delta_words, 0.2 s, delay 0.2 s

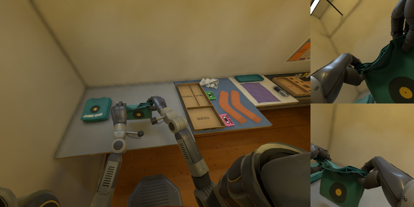R -39 487 410, -56 70 44, -10 -59 80, 5, tips 16 36 124, 21 57 126, 3 56 126, -13 50 122, -28 52 109. L -185 490 391, -15 50 85, 6 86 -50, 3, tips 16 -40 123, 21 -58 126, 4 -58 126, -13 -52 121, -27 -54 110. Base. Camera 741, 0 76 65, 100 0 0

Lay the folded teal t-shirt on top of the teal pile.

R left 23 up 2 near 6 tipaway 0 close 5t500508497i500495499m500496498r500500500l500500500 L left 23 up 1 near 8 tipnear 1 close 3t501488495i499511496m500504498r500499500l500499500 B500500500
